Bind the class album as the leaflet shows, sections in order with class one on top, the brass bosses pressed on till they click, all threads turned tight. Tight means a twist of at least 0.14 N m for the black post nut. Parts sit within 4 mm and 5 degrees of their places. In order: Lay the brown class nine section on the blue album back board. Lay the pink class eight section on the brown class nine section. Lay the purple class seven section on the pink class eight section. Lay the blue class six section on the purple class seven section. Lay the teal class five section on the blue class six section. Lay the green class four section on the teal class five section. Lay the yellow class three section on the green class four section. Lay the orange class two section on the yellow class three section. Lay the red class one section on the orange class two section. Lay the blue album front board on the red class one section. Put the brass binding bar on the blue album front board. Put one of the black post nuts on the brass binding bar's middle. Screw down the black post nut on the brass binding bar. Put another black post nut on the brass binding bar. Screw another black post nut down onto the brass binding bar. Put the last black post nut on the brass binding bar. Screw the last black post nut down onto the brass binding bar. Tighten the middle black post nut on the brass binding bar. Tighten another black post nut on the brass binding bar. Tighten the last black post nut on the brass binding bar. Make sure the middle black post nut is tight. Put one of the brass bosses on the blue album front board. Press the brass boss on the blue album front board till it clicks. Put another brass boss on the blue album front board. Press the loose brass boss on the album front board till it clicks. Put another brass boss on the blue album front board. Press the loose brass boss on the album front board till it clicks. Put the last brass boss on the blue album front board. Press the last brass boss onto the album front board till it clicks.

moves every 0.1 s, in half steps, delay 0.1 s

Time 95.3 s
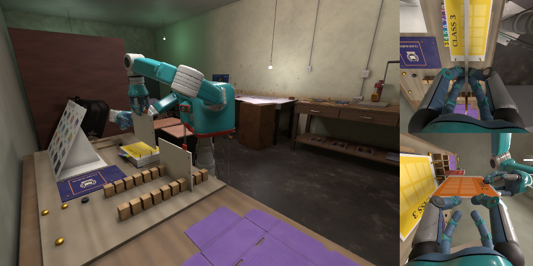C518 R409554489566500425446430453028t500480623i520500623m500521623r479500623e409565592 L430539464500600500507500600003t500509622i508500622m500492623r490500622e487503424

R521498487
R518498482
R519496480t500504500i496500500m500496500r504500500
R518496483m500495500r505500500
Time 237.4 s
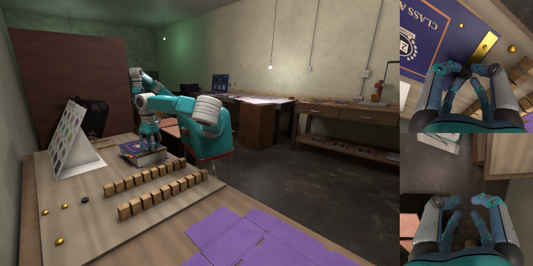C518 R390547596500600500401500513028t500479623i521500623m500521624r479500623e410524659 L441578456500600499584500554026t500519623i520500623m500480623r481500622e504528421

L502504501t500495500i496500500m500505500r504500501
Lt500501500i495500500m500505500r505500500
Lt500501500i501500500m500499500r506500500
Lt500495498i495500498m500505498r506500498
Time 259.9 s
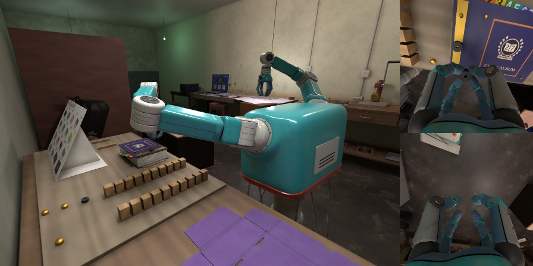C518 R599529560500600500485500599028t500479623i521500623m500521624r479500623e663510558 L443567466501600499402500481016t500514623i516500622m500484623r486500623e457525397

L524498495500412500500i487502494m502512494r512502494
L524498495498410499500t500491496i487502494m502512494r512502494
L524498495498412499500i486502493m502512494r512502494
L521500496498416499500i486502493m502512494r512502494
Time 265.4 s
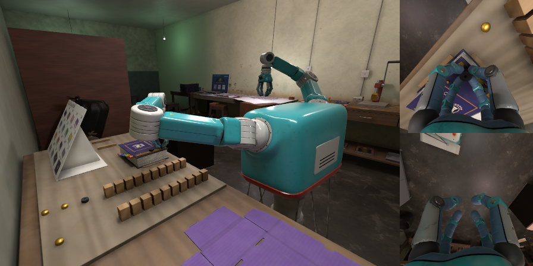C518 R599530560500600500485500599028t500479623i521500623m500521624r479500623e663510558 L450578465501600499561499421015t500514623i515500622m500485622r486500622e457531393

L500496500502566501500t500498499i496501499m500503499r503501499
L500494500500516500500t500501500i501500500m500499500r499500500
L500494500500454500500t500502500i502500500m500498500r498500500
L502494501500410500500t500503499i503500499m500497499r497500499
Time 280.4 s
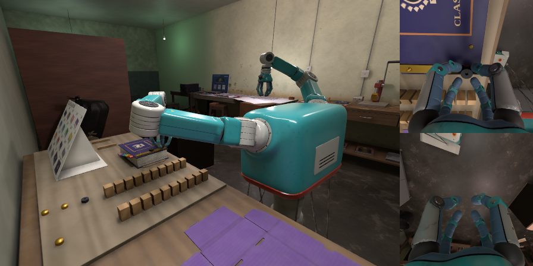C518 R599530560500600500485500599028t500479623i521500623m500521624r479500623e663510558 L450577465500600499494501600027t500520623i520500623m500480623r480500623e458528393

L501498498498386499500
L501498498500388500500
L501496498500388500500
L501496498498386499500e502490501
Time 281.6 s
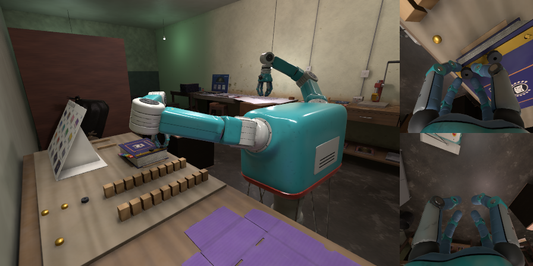C518 R599530560500600500485500599028t500479623i521500623m500521624r479500623e663510558 L450577465501600499445500416027t500520623i520500623m500480623r480500623e458526393

L501504498500464500500t500496500
L501502498t500496500i495500500m500504500r504500500
Lt500496500i495500500m500505500r504500500
Lt500499500i498500500m500501500r501500500
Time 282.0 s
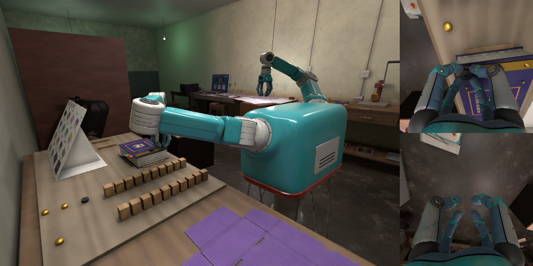C518 R599530560500600500485500599028t500479623i521500623m500521624r479500623e663510558 L450578465501600499479499402020t500516623i516500623m500483623r483500623e458526393

Lt500494497i490500495m500510495r510500495
L501498498500502500500t500488493i482500489m500518489r518500489
L501498498500534500500t500485491i478500486m500522486r522500486e503492499
L501498498502578501500m500521488
L501496498502602501500r521500488
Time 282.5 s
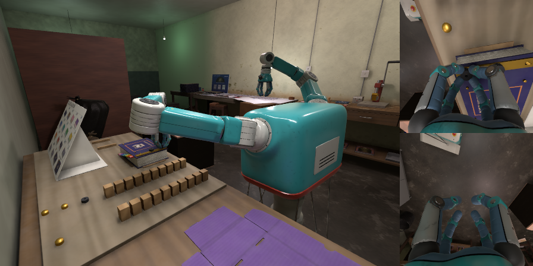C518 R599530560500600500485500599028t500479623i521500623m500521624r479500623e663510558 L450578465501600499469499405016t500514622i514500623m500485622r485500622e458525393

L501496498502608501500
L502496501502612501500
L503496499502614501500
L503496499502612501500
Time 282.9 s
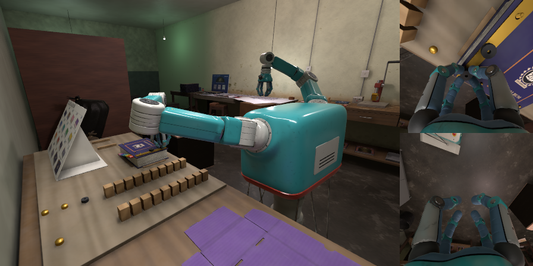C518 R599529560500600500485500599028t500479623i521500623m500521624r479500623e663510558 L450578465501600499411500455016t500514622i514500623m500485622r485500622e458526393

L503496499502612501500
L503496499502612501500
L503496499500612500500e500498500
L503496499500612500500
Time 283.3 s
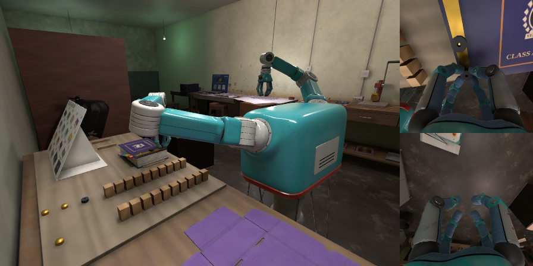C518 R599530560500600500485500599028t500479623i521500623m500521624r479500623e663510558 L450578465500600500406501535016t500514622i514500622m500485622r485500622e458528393

L503496499502610501500
L503496499503610499500
L503496499502612501500
L503496499502612501500
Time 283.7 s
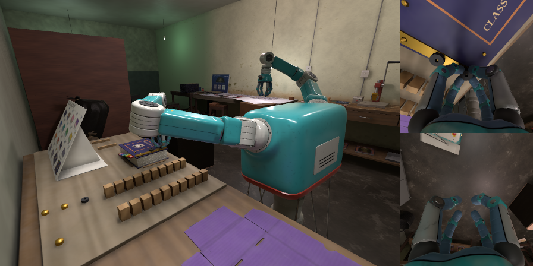C518 R599530560500600500485500599028t500479623i521500623m500521624r479500623e663510558 L450578465501600499462501592016t500514622i514500622m500485622r485500622e457528393

L503496499502612501500
L501496498500614500500e500498500
L501496498500612500500
L501496498502612501500
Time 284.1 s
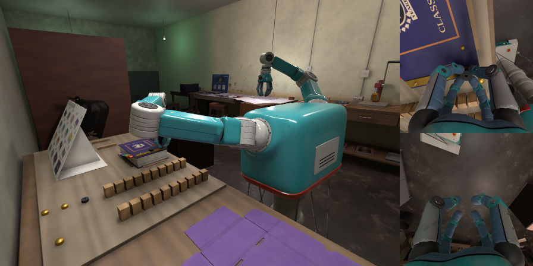C518 R599530560500600500485500599028t500479623i521500623m500521624r479500623e663510558 L450578465500600499542500591016t500514622i514500623m500485622r485500622e457529393

L502496496503612499500
L502496496502612501500
L501496498500612500500
L501496498500612500500e500500500
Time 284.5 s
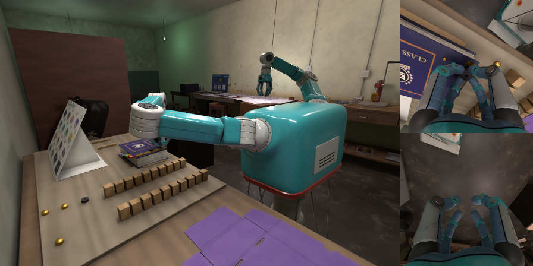C518 R599530560500600500485500599028t500479623i521500623m500521624r479500623e663510558 L450578465501600500595500530016t500514622i514500623m500485622r485500622e457529393

L501496498502612501500
L501496498502612501500
L501496498502612501500
L501496498500612500500
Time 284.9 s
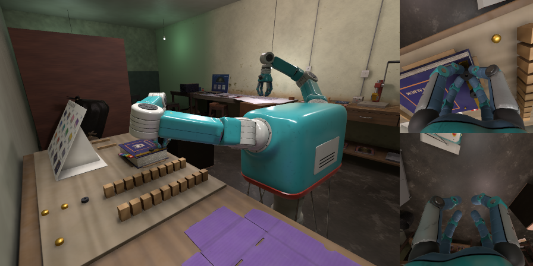C518 R599530560500600500485500599028t500479623i521500623m500521624r479500623e663510558 L450578465500600500587499451016t500514622i514500623m500485622r485500622e457530393

L501496498500610500500t500488493i481500488m500518489r518500489
L501494498500584500500t500494497i491500496m500509496r509500496e501496498
L501494498502544501500t500501500i501500500m500499500r499500500
L501492498500486500500t500502500i501500500m500498500r498500500
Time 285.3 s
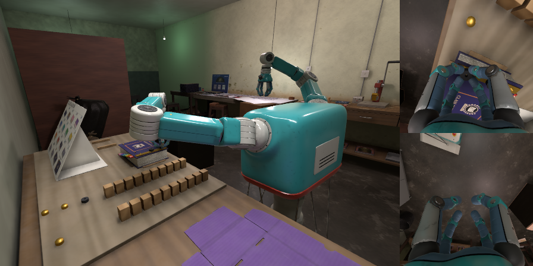C518 R599530560500600500485500599028t500479623i521500623m500521624r479500623e663510558 L450578465501600499530499405016t500515622i515500623m500485622r485500622e457531394

L501492498500434500500t500503500i502500500m500498500r497500500
L500494500500404500500m500499500
L501496498498398499500
L501498498498398499500
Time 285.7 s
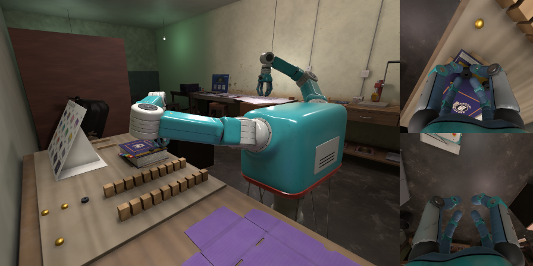C518 R599530560500600500485500599028t500479623i521500623m500521624r479500623e663510558 L450577465500600500562500422022t500518623i517500623m500482623r482500623e457530393

L503498499500396500500i501500500
L503498499500396500500
L501498498498398499500i502500500m500499500
L500498500498398499500t500501500e502492501
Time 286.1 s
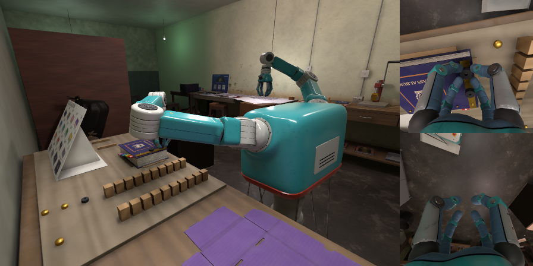C518 R599530560500600500485500599028t500479623i521500623m500521624r479500623e663510558 L450578465501600500599499486023t500518623i518500623m500482623r481500623e457530393

L500498500500396500500m500499500r499500500
L501496498500398500500i501500500m500499500
L501496498498400499500i498500500m500501500r501500500
L501500498498428499500t500496500i495500500m500505500r504500500
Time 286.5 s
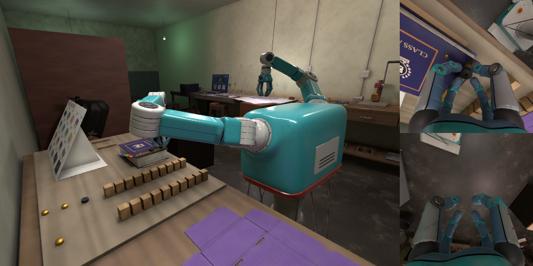C518 R599530560500600500485500599028t500479623i521500623m500521624r479500623e663510558 L450578465501600500581500558024t500519623i519500623m500481623r481500623e457529393

L503504499500468500500
Lt500496501i495500500m500505500r504500501
Lt500501500i498500499m500502499r501500500
Lt500494496i489500494m500511494r509500495
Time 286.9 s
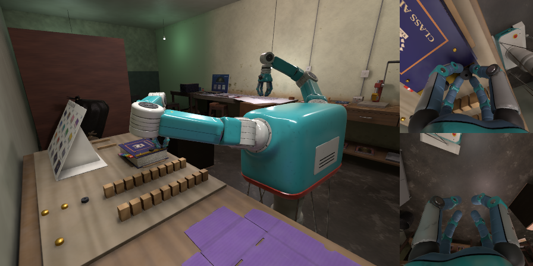C518 R599529560500600500485500599028t500479623i521500623m500521624r479500623e663510558 L450578465501600500558500581019t500516623i517500624m500484624r484500623e457529393

Lt500488493i481500489m500519489r517500490
Lt500485492i477500486m500522487r521500487
Lr520500488
L501498498500512500500
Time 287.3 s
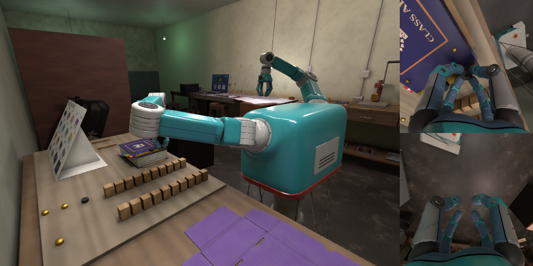C518 R599530560500600500485500599028t500479623i521500623m500521624r479500623e663510558 L450578465501600500558500581016t500515622i515500623m500485622r485500622e457529393

L501498498500550500500t500487493i479500488m500520488r518500489
L503496499502586501500t500491495i485500492m500514492r513500493
L503496499502600501500
L501496498502602501500i484500492m500515492r514500493e500498500
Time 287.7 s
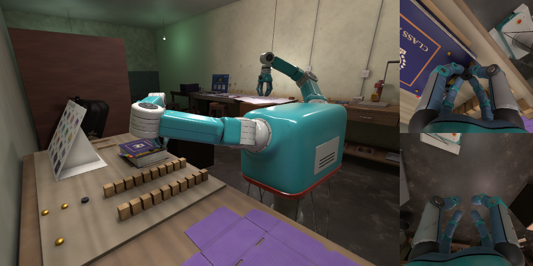C518 R599530560500600500485500599028t500479623i521500623m500521624r479500623e663510558 L450578465501600499582500557016t500515622i515500622m500485622r485500622e457529393

L501496498500602500500t500490495i483500491m500517491r515500492
L501496498502602501500
L503498499502602501500t500491496i484500492m500515493r513500493
L503496499502604501500
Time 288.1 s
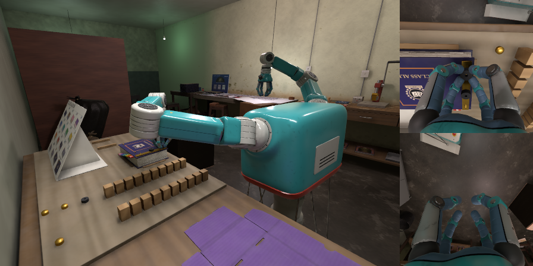C518 R599530560500600500485500599028t500479623i521500623m500521624r479500623e663510558 L450578465501600499600499495016t500515622i515500623m500485622r485500622e457530393

L501496498500604500500
L501496498500592500500t500494497i490500495m500510495r509500496e501498498
L501496498500560500500t500499499i498500499m500502499r502500499
L501496498500528500500t500501500i501500500m500499500r499500500
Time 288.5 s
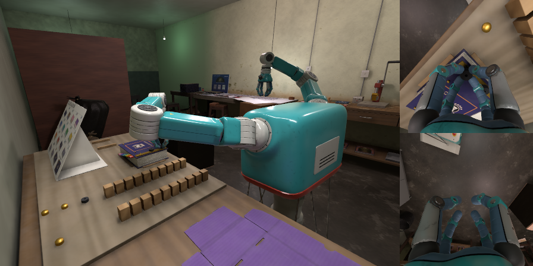C518 R599530560500600500485500599028t500479623i521500623m500521624r479500623e663510558 L450578465501600499564499423016t500515622i515500623m500485623r485500622e457530393

L501496498500510500500t500502500i502500500m500498500r498500500
Lt500502500i502500500m500498500r498500500
hold
hold
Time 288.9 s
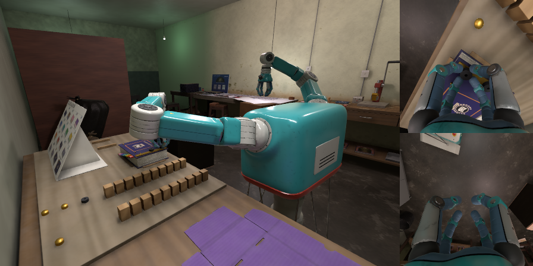C518 R599530560500600500485500599028t500479623i521500623m500521624r479500623e663510558 L450578465501600499553499415022t500518622i518500623m500482623r483500622e457530393

L503494499t500502500i503500500m500497500r498500500
L503490499r497500501
L501486498t500502501
L501482498t500502501
L501476498i501500500m500499500
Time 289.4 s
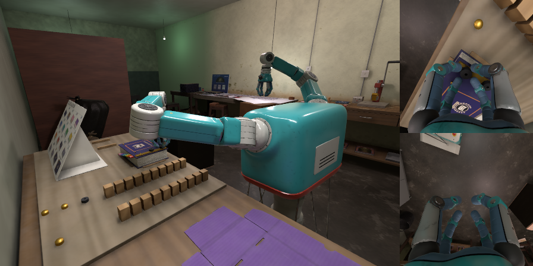C518 R599530560500600500485500599028t500479623i521500623m500521624r479500623e663510558 L451577465501600499553499415026t500519622i520500623m500480623r481500623e457530393

L501470498500498500500t500502500i502500500m500498500r498500500
L497464492500484500500
L490462483500466500500i501500500
L477474460500442500500
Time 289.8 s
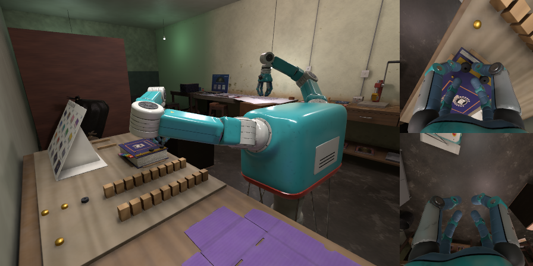C518 R599530560500600500485500599028t500479623i521500623m500521624r479500623e663510558 L450571464501600499557499418030t500522623i522500623m500478623r479500623e457528393

L467494443500426500500
L463504433500418500500
L461506432498414499500
L461506432498414499500
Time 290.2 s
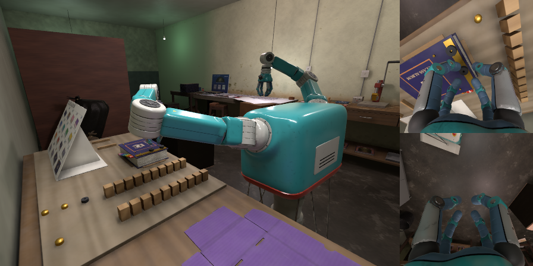C518 R599530560500600500485500599028t500479623i521500623m500521624r479500623e663510558 L444569454501600500590499456031t500522623i522500623m500478623r478500623e461526384

L460506434500414500500
L461504432500414500500
L461504432500416500500
L460506434498416499500
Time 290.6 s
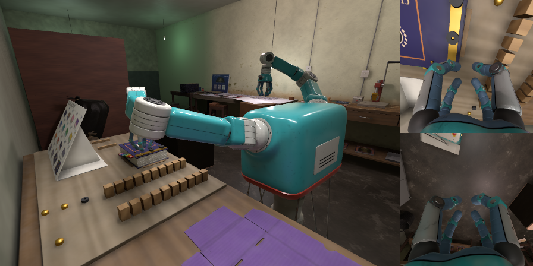C518 R599530560500600500485500599028t500479623i521500623m500521624r479500623e663510558 L435571439501600500598499519031t500522623i522500623m500478623r478500623e466523374

L462506435498416499500
L462506435500416500500
L460504434500414500500
L460504434498414499500
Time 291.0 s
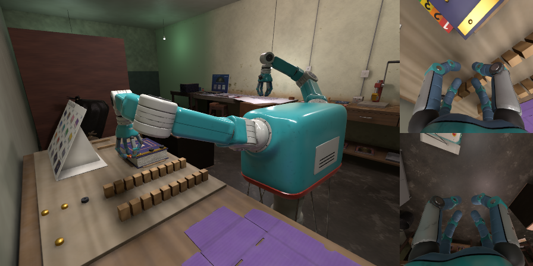C518 R599530560500600500485500599028t500479623i521500623m500521624r479500623e663510558 L426572425501600500568499573031t500522623i522500623m500478623r478500623e471520368

L460506434498414499500
L460506434499416502500
L462504435499416502500
L463504433500416500500
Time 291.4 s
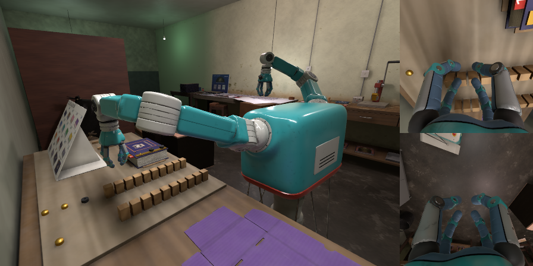C518 R599530560500600500485500599028t500479623i521500623m500521624r479500623e663510558 L418574411501600500511500599031t500522623i522500623m500478623r478500623e473519365

L461506432500416500500e500508496
L460506434498416499500
L461506437498416499500
L464508440500420500500
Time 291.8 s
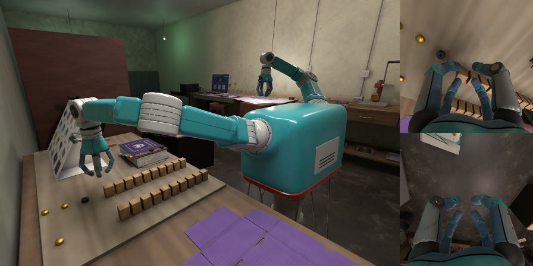C518 R599530560500600500485500599028t500479623i521500623m500521624r479500623e663510558 L409575397501600500450500587031t500522623i522500623m500478623r478500623e474520364

L467510443500426500500
L478520463500446500500
L489528480500466500500
L497520492500484500500
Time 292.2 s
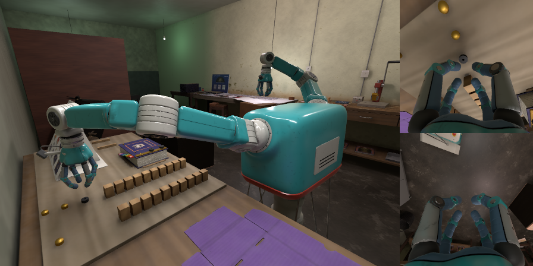C518 R599529560500600500485500599028t500479623i521500623m500521624r479500623e663510558 L403579386501600500414500550031t500522623i522500623m500478623r478500623e472521366

hold
hold
hold
L503508499
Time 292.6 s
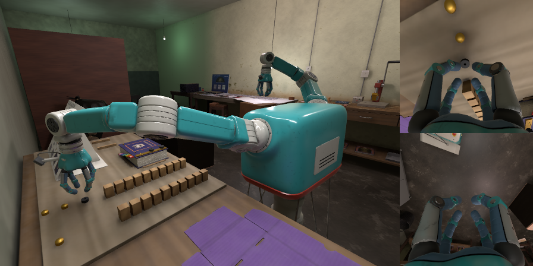C518 R599530560500600500485500599028t500479623i521500623m500521624r479500623e663510558 L402582385501600500410501544031t500522623i522500623m500478623r478500623e472522366

L503522497
L504532495
L503536497
L500532500
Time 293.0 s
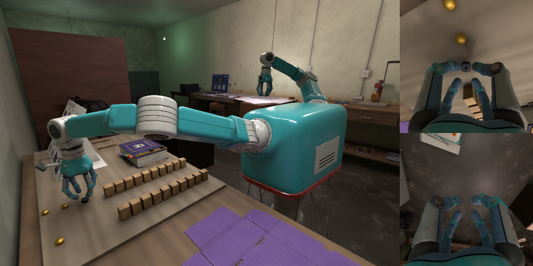C518 R599530560500600500485500599028t500479623i521500623m500521624r479500623e663510558 L403587384501600500410501544031t500522623i522500623m500478623r478500623e472522366

L500526500t500496500i496500500m500504500r504500500
L501518498t500495500i495500500m500505500r505500500
L502510501t500495500i495500500m500505500r505500500
Lt500495500i495500500m500505500r506500500
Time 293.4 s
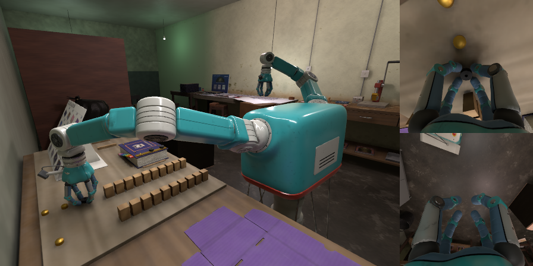C518 R599530560500600500485500599028t500479623i521500623m500521624r479500623e663510558 L403592384501600500410501544024t500518623i519500623m500481623r481500623e471523366

Lt500495500i495500500m500505500r506500500
L500500500t500495500i494500500m500506500r506500500
L500500500500500500500t500500499i494500499m500501499r501500499
Lt500496498i494500497m500506497r507500497
